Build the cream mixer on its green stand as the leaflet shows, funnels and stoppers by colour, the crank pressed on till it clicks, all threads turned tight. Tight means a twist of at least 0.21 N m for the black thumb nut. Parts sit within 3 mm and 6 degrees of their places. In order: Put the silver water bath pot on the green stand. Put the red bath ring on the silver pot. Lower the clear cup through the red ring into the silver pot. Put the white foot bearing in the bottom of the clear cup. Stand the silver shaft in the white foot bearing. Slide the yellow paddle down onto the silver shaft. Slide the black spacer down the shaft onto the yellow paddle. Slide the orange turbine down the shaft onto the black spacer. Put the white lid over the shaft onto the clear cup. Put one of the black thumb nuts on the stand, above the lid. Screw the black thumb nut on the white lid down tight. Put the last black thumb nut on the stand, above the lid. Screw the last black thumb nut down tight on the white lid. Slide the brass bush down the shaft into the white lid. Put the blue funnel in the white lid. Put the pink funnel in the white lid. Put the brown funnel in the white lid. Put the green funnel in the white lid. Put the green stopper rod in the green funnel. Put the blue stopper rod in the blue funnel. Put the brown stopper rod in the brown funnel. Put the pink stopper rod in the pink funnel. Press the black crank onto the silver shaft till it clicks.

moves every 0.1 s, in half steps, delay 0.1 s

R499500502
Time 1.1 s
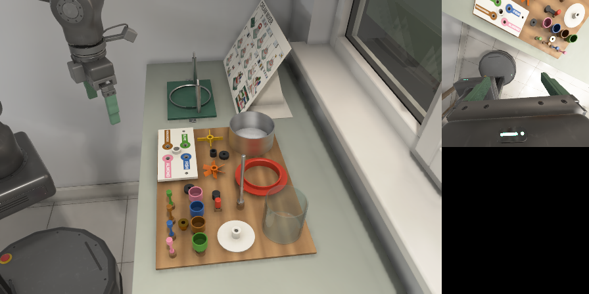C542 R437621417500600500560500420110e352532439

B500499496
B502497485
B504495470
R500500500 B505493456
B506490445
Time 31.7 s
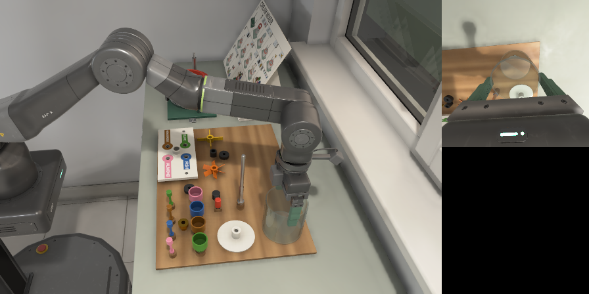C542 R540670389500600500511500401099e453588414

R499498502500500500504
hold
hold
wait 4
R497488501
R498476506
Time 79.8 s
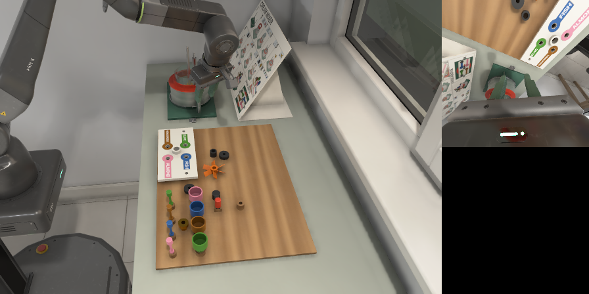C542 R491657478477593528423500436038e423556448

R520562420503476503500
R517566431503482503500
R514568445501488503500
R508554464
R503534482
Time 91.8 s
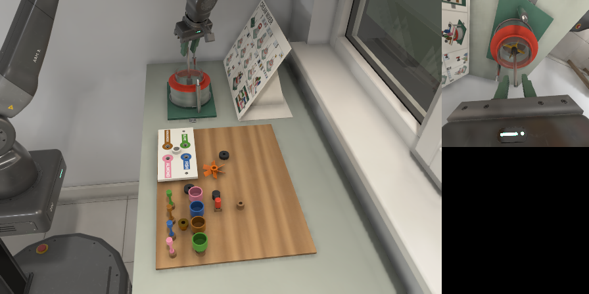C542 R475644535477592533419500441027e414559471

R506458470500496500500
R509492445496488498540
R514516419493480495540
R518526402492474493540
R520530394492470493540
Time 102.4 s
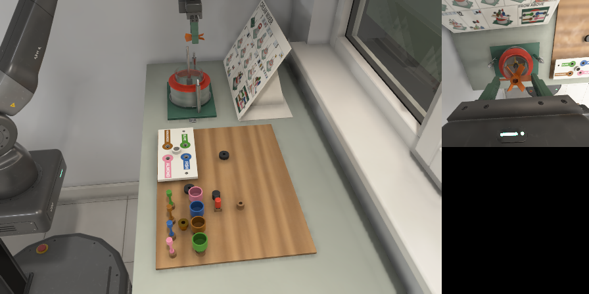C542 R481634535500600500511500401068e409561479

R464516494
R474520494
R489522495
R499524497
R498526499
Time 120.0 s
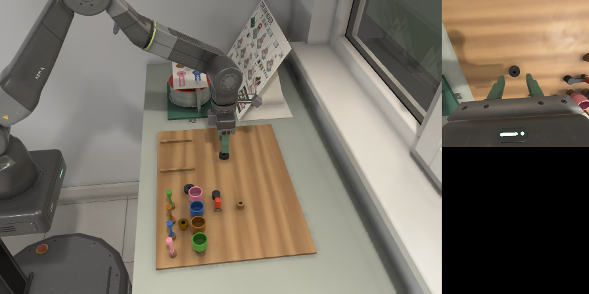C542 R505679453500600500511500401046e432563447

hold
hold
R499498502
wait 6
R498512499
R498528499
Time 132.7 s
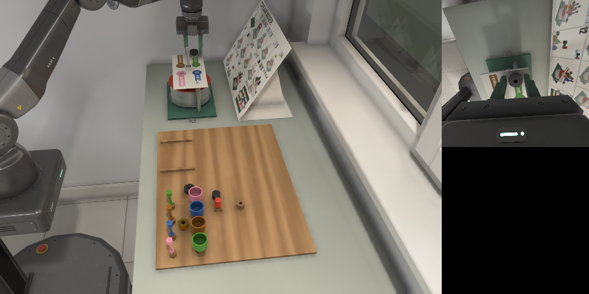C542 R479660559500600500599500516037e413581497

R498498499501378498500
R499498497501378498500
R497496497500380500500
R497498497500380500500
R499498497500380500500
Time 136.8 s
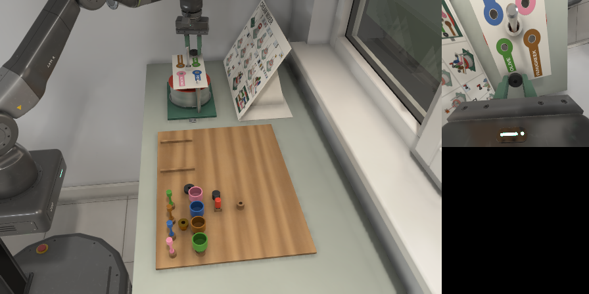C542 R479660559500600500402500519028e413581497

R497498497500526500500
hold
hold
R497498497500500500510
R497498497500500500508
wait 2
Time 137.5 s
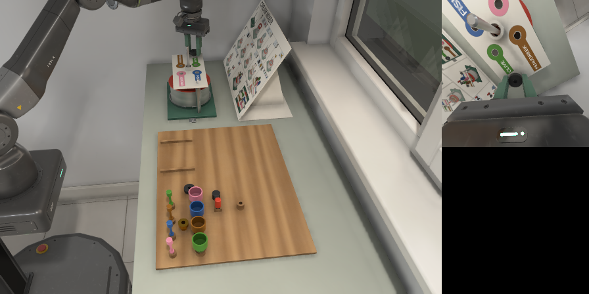C542 R479660559501600500408501539028e413581497

hold
hold
R498498499500492500500
R498498499500450500500
R499498497500406500500
R499496497500384500500
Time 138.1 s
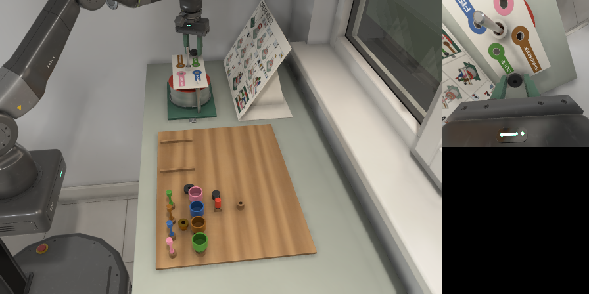C542 R479660559500600500403500525036e412581497

R499496497500380500500
R499498497500378500500
R499498497500378500500
R499498497500380500500
R498498499500380500500
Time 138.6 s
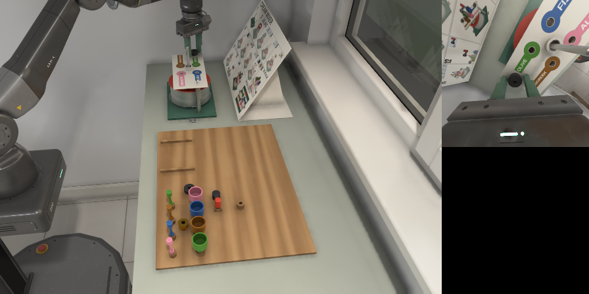C542 R479660559500600500434500425036e413581497

R496498498500380500500
R497498497500380500500
R499498497500378500500
R499498497500378500500
R498498499500380500500
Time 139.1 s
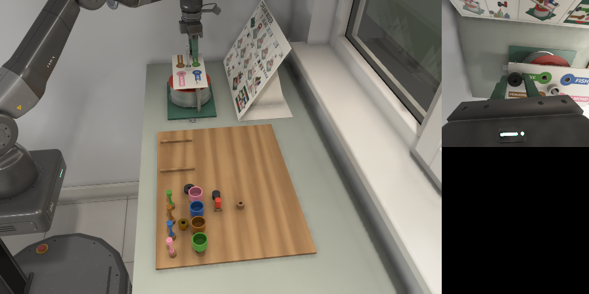C542 R479660559500600500538500408036e413581497

R499496497500380500500
R499498497500380500500
R497498497501380498500
R496498498501378498500
R498496499500378500500
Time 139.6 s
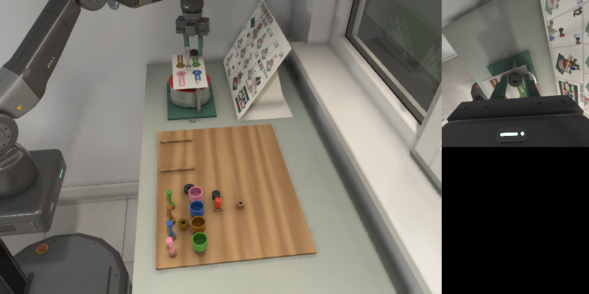C542 R479660559500600500600500494036e413581497

R499498497498380499500
R499498497501380498500
R496496498500380500500
R499498497500380500500
R499500497500380500500
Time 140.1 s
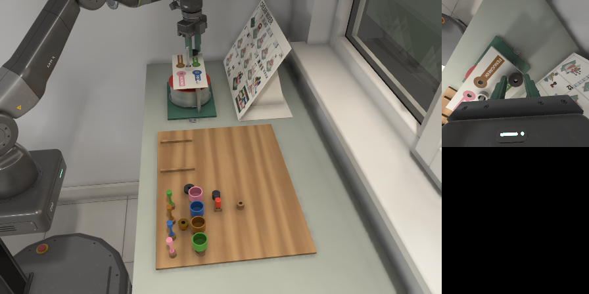C542 R479660559500600500549500587036e413581497

R499498497500378500500
R499496497500378500500
R498498499500388500463
R499498497501430498500
R497498497501474498500
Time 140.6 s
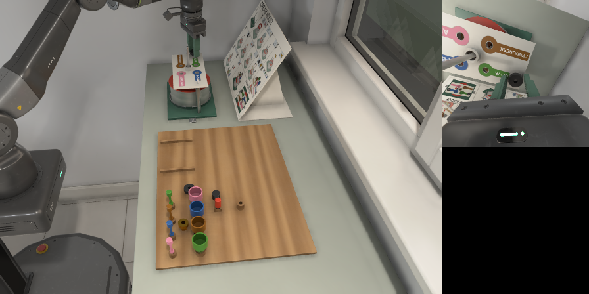C542 R479660559500600500445500584036e413581497

hold
hold
R499498497
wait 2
R499498497500550500500
R499498497502600501500
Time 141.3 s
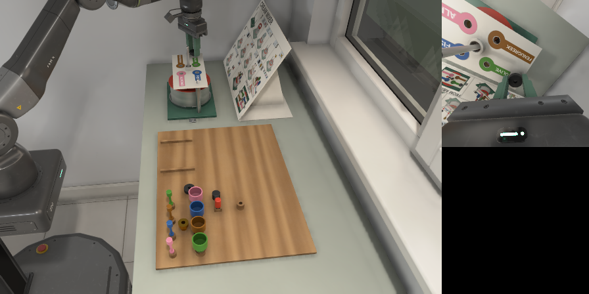C542 R479660559501600500436500577028e413581497

R499498497502618501500
R499498497502620501500
R499498497502620501500
R499498497502620501500
R499498497502622501500
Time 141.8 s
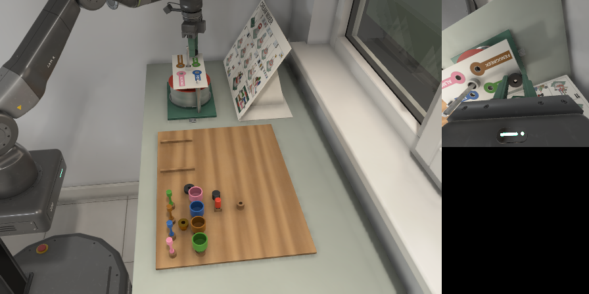C542 R479660559500600500532500595028e413581497

R500498496500622500500
R498498495500620500500
R498498495501620498500
R498498495500622500500
R498498495500622500500
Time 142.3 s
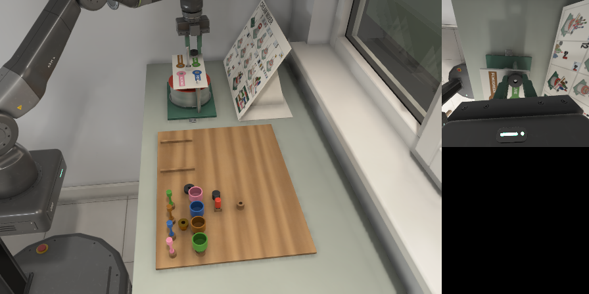C542 R479660559500600500599500513028e413581497

R498498495500620500500
R498498495500620500500
R496498494500622500500
R496498494500622500500
R495498496500620500500
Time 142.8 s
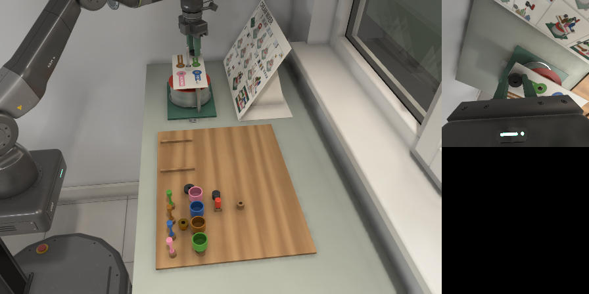C542 R479660559500600500555500416028e413581497

R495498496500620500500
R495498496500620500500
R495498496500620500500
R495498496499622502500
R497498497499622502500
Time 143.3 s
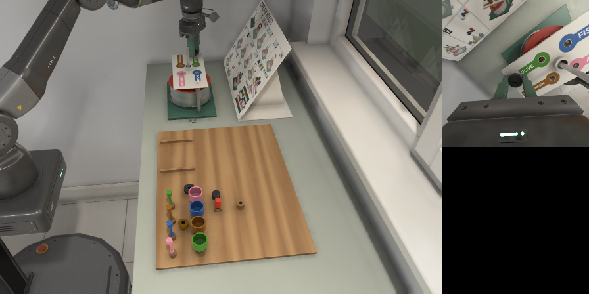C542 R479660559501600500449501414028e413581497

R496498498500620500500
R496498498500620500500
R496498498500620500500
R496498498502612501500
R496498498502572501500
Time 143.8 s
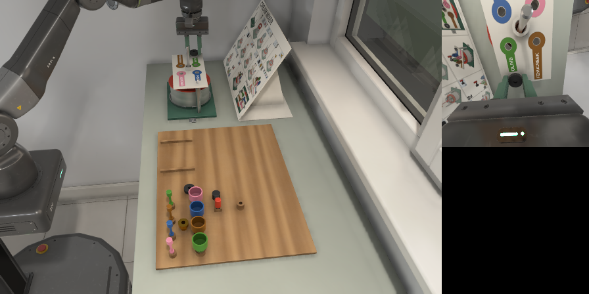C542 R479660559501600500400501508028e413581497

R499498497500528500500
hold
hold
R498498499500500500510
R498498499500500500508
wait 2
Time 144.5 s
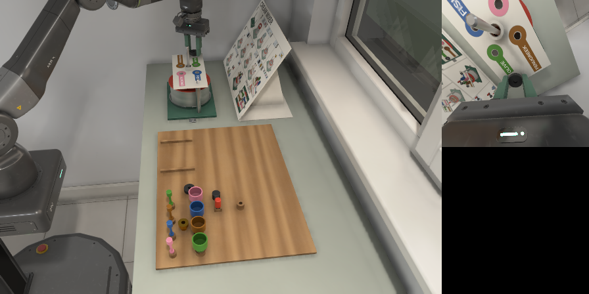C542 R479660559501600500408501539028e413581497

hold
R497498497
R497498497502492501500
R499496497502450501500
R499496497500404500500
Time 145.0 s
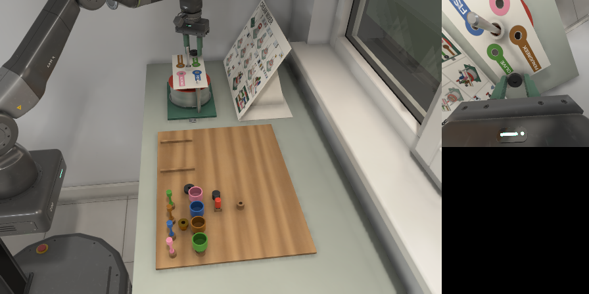C542 R479661559500600500406500533036e413581497

R499498497498384499500
R497498497500380500500
R497498497500380500500
R499498497500380500500
R498498499500378500500
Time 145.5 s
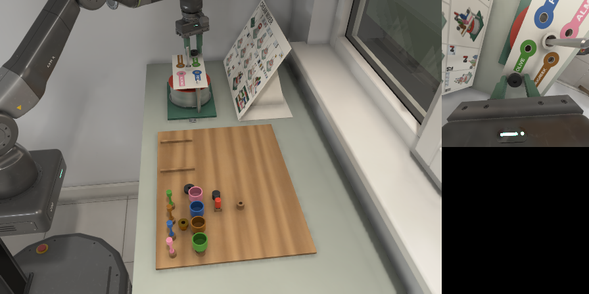C542 R479660559500600500426500433036e413581497

R498498499500378500500
R499498497500380500500
R499498497500380500500
R499498497500378500500
R496498498500378500500
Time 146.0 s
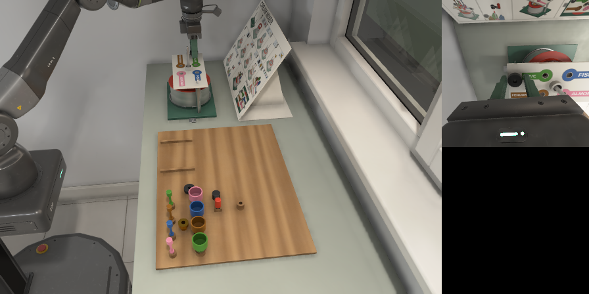C542 R479661559500600500528500404036e413581497

R496498498500380500500
R499498497500380500500
R499498497501380498500
R499498497501380498500
R496496498500378500500
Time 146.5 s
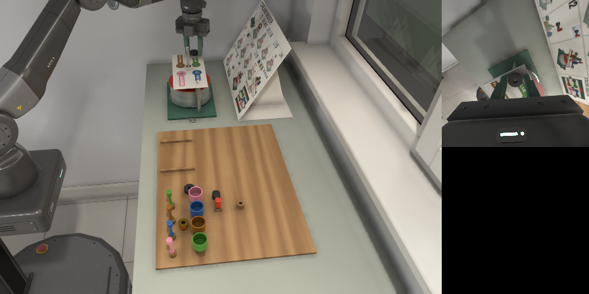C542 R479661559500600500599500483036e413581497

R499496497500378500500
R499498497500380500500
R499498497501380498500
R498498499501380498500
R496496498500380500500
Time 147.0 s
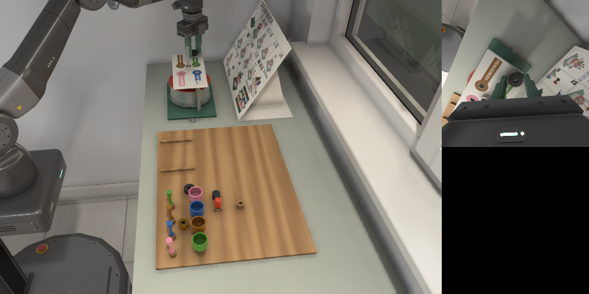C542 R479661559500600500558500581036e413581497

R497498497498378499500
R499498497500378500500
R499498497500380500500
R499498497500388500463
R498498499500428500500
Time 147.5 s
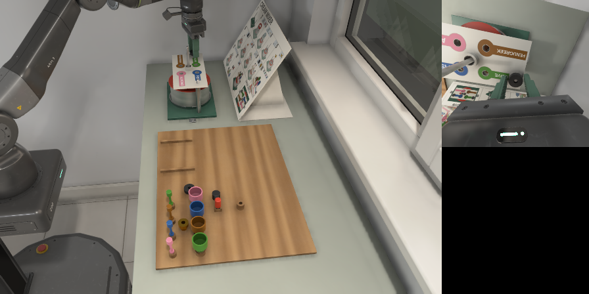C542 R479661559500600500453500588036e413581497

hold
hold
hold
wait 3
R497498497503548499500
R497498497503598499500
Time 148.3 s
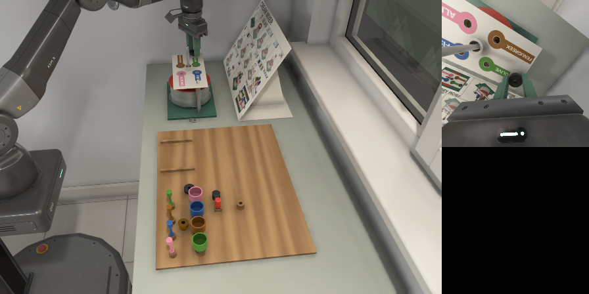C542 R479660559500600499436500577028e413581497

R497498497500620500500
R497498497500622500500
R497498497502620501500
R497498497502620501500
R497498497502622501500
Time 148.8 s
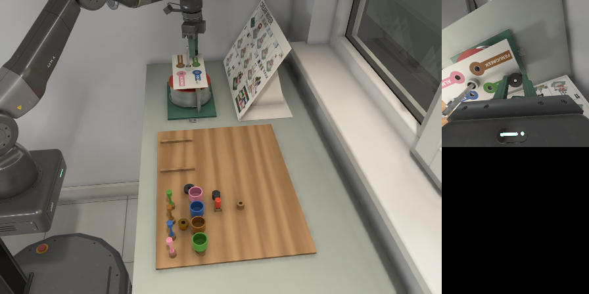C542 R479661559500600500531500595028e413581497

R497498497502622501500
R497498497500620500500
R497498497500620500500
R497498497500622500500
R498498495500622500500
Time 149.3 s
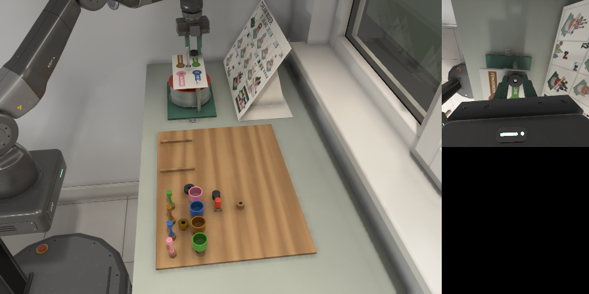C542 R479661559500600500599500513028e413581497

R498498495500620500500
R497498497500620500500
R497498497500622500500
R497498497500622500500
R497498497500620500500
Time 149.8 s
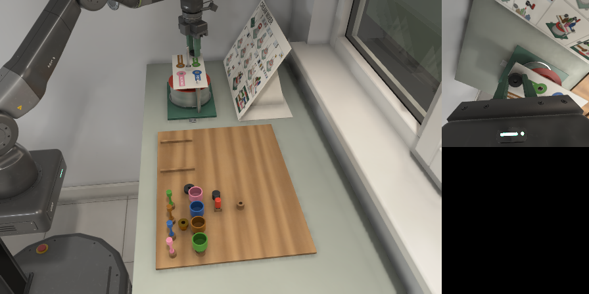C542 R479661559500600500555500417028e413581497

R497498497500620500500
R497498497500622500500
R497498497500622500500
R497498497500620500500
R497498497500620500500
